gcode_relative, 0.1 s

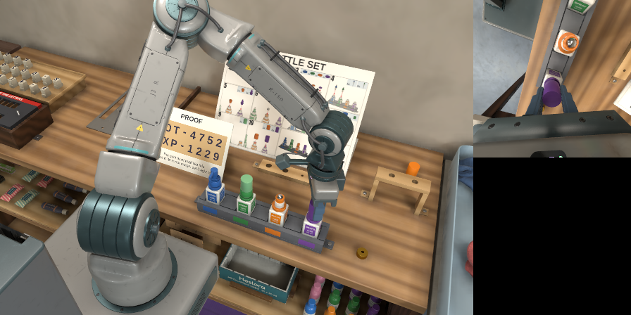R 372 -276 111, 0 -1 -100, 91 42 0, 29. Base. Camera -251 -364 832, 66 31 -68, 42 -91 0

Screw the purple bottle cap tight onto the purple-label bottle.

G91 G1 X0.0 Y0.0 Z0.0 A0.0 B0.0 C0.0 S49.1
